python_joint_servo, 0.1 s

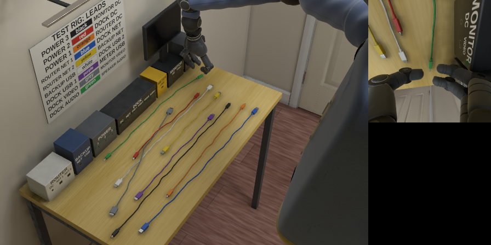R joints 72 44 -98 49 -70 -9 112, 858 -656 59, -4 -20 -98, 97 -24 1, 22, tips 0 -24 158, 15 24 160, -15 17 159. Torso joints 922. Base. Camera -13 810 1370, 39 -61 -69, -84 -55 0
arm.servo_j([1.255, 0.762, -1.708, 0.861, -1.216, -0.149, 1.947])
arm.gripper.move(0.022)
arm.move_thumb(0.000, -0.024, 0.158)
arm.move_index(0.015, 0.024, 0.160)
arm.move_middle(-0.015, 0.017, 0.159)
torso.move(0.922)
base.move(0.000, 0.000, 0.000)

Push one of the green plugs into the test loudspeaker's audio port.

arm.servo_j([1.260, 0.748, -1.709, 0.828, -1.225, -0.135, 1.931])
arm.gripper.move(0.030)
arm.move_index(0.015, 0.028, 0.160)
arm.move_middle(-0.015, 0.029, 0.160)
